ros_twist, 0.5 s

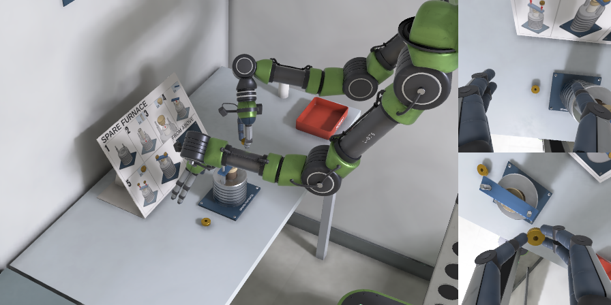R 586 37 203, 0 0 -100, 57 -82 0, 19, tips 0 -19 144, 12 17 146, -12 18 146. L 669 247 158, 30 2 -95, -4 -100 -3, 124, tips 0 71 146, 12 -70 147, -12 -70 147. Base. Camera -64 1462 1484, 34 -68 -65, -89 -45 1

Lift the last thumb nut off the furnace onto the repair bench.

right_twist: {linear: {x: -0.065, y: -0.076, z: -0.162}, angular: {x: 0.00, y: 0.00, z: -0.72}}
right_gripper: {position: 0.004}
right_thumb: {thumb_x: 0.000, thumb_y: 0.000, thumb_z: 0.000}
right_index: {index_x: 0.000, index_y: 0.002, index_z: 0.001}
right_middle: {middle_x: 0.000, middle_y: 0.000, middle_z: 0.000}
left_twist: {linear: {x: -0.072, y: -0.176, z: 0.072}, angular: {x: -0.03, y: 0.36, z: 0.00}}
left_gripper: {position: 0.124}
left_thumb: {thumb_x: 0.000, thumb_y: 0.000, thumb_z: 0.000}
left_index: {index_x: 0.000, index_y: 0.000, index_z: 0.000}
left_middle: {middle_x: 0.000, middle_y: 0.000, middle_z: 0.000}
cmd_vel: {linear: {x: 0.000, y: 0.000}, angular: {z: 0.000}}
